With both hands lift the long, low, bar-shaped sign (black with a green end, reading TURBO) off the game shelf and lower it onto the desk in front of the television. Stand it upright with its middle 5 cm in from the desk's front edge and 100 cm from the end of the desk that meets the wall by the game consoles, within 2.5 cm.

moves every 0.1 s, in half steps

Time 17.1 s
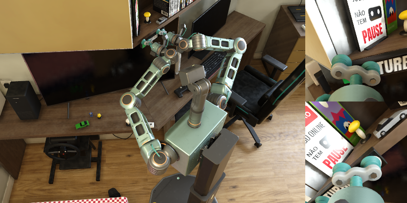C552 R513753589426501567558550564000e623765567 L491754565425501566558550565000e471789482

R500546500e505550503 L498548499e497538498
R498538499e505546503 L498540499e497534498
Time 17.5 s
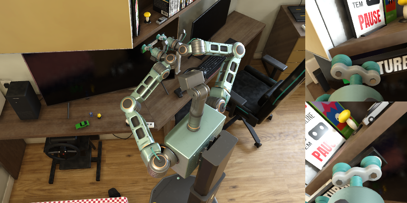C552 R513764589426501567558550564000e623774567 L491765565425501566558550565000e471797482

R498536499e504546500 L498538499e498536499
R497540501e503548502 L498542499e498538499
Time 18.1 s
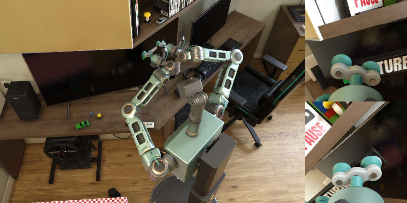C552 R513777589425501567558550564000e623787567 L491777565425501566558550565000e471810482

R498542499e505550503 L498544499e498538499
R500538500e505548503 L498540499e498536499
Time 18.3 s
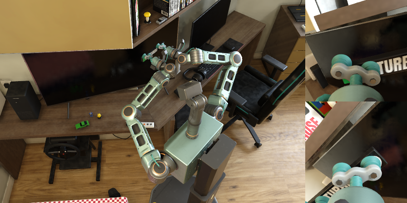C552 R513781589426501567558550564000e623792567 L491782565425501566558550565000e471815482

R500534500e504544500 L498536499e500534500
R500534500e504544500 L498536499e500534500
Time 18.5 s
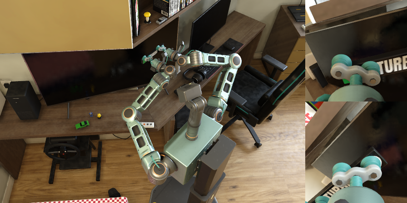C552 R513785589426501567558550564000e623796567 L491786565425501566558550565000e471819482

R498536499e504546500 L498538499e498534499
R498540499e503550502 L498542499e498538499
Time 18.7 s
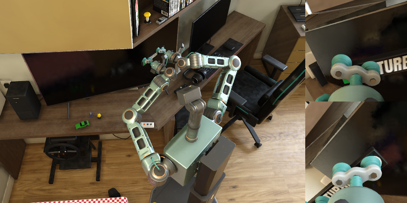C552 R513788589426501567558550564000e623800567 L491789565425501566558550565000e471823482

R499542502e503550502 L498544499e498540499
R499538502e506548501 L498540499e500536500
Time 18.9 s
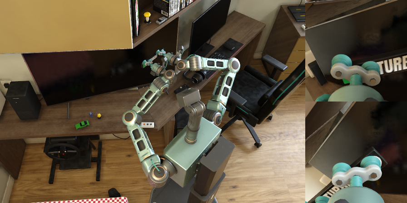C552 R513794589425501567558550564000e623804567 L491795565425501566558550565000e471828482

R500536500e504546500 L498538499e498534499
R500532500e503544499 L498534499e501534498
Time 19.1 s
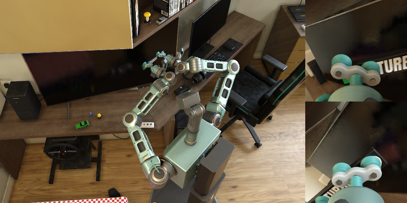C552 R513798589425501567558550564000e623809567 L491799565425501566558550565000e471832482

R498522499e503538499 L498526499e503528499
R498512499e504526500 L498514499e503514499
